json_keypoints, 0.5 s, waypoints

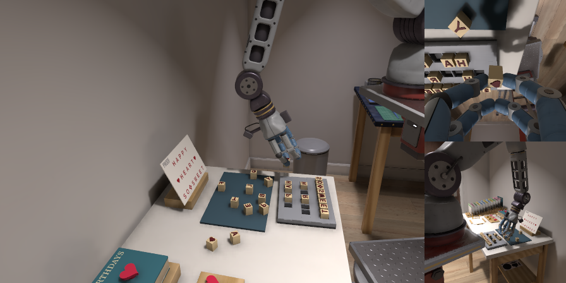R 569 81 85, -48 12 -87, -25 -97 0, 13, tips 18 -14 146, 18 15 146, -18 5 143, -18 -7 144. Base. Camera 800 862 491, 0 -92 -40, -100 3 -6
{"arm": {"points": [626.2, 65.7, 188.9, 572.9, 96.8, 84.7, 564.6, 64.6, 84.7], "thumb": [18.2, -14.3, 146.4], "index": [18.4, 14.9, 145.9], "middle": [-18.4, 5.4, 143.3], "ring": [-18.4, -7.1, 143.7]}, "base": [0.0, 0.0, 0.000]}

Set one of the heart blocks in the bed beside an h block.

{"arm": {"points": [595.2, 129.9, 184.1, 542.7, 99.7, 80.0, 555.3, 84.2, 80.1], "thumb": [18.2, -4.9, 143.2], "index": [18.4, 2.9, 141.6], "middle": [-18.4, 0.6, 141.3], "ring": [-18.4, -2.2, 141.8]}, "base": [-0.6, 0.2, 0.000]}
